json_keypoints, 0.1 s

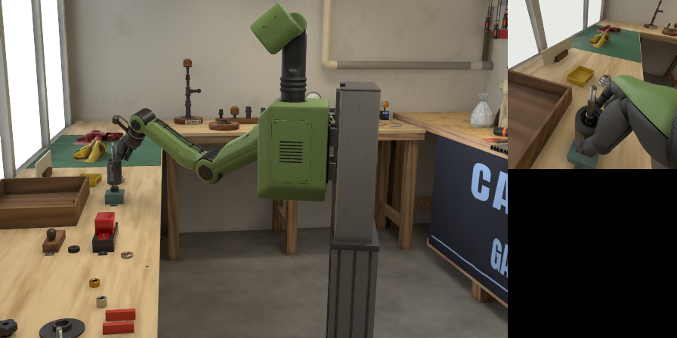R 700 -443 136, 43 15 -89, 33 -94 -1, 38, tips 17 10 125, 14 81 125, 6 45 64, -10 42 57. Base. Camera -52 1404 565, 14 -97 -22, -99 -14 1
{"arm": {"points": [648.0, -461.7, 242.9, 690.0, -415.5, 136.3, 709.2, -470.7, 136.0], "thumb": [17.0, 9.8, 124.5], "index": [13.7, 81.1, 125.4], "middle": [6.3, 45.4, 64.5], "ring": [-10.1, 42.0, 57.4]}, "base": [0.0, 0.0, 0.000]}

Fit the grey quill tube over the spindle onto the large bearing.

{"arm": {"points": [647.5, -462.0, 257.4, 689.2, -415.3, 150.9, 708.6, -470.7, 150.4], "thumb": [15.6, 9.2, 124.5], "index": [14.4, 83.1, 125.4], "middle": [6.3, 44.6, 71.2], "ring": [-10.1, 41.2, 62.8]}}
